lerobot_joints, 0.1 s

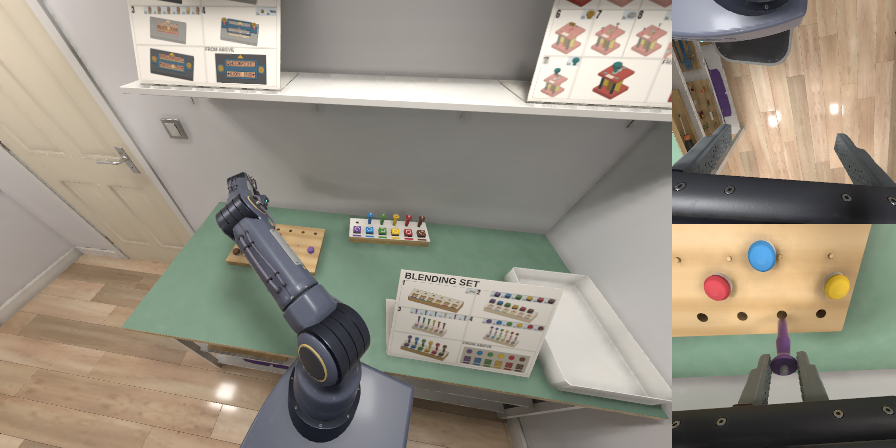R joints 19 66 -49 39 18 54 33, 595 -619 927, 11 -33 -94, 95 31 0, 26. L joints -7 -8 7 127 -20 67 23, 279 209 1109, 0 0 -100, 0 100 0, 110. Torso joints 590. Base. Head -67 46. Camera 4 -76 1605, 27 -64 -72, -92 -39 0
{"right_j1.pos": 18.5, "right_j2.pos": 66.4, "right_j3.pos": -48.7, "right_j4.pos": 38.6, "right_j5.pos": 17.9, "right_j6.pos": 54.4, "right_j7.pos": 33.3, "right_grip.pos": 24, "left_j1.pos": -7.3, "left_j2.pos": -8.3, "left_j3.pos": 6.9, "left_j4.pos": 127.3, "left_j5.pos": -20.0, "left_j6.pos": 67.3, "left_j7.pos": 22.9, "left_grip.pos": 100, "t1.pos": 590.0, "forward.pos": 0.0, "left.pos": 0.0, "turn_left.pos": 0.0, "pan.pos": -67.1, "tilt.pos": 45.7}

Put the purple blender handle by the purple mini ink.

{"right_j1.pos": 17.4, "right_j2.pos": 61.0, "right_j3.pos": -48.8, "right_j4.pos": 43.2, "right_j5.pos": 17.0, "right_j6.pos": 55.0, "right_j7.pos": 30.6, "right_grip.pos": 15, "left_j1.pos": -7.4, "left_j2.pos": -8.3, "left_j3.pos": 6.9, "left_j4.pos": 127.4, "left_j5.pos": -20.0, "left_j6.pos": 67.3, "left_j7.pos": 23.0, "left_grip.pos": 100, "t1.pos": 590.0, "forward.pos": 0.0, "left.pos": 0.0, "turn_left.pos": 0.0, "pan.pos": -67.0, "tilt.pos": 45.7}
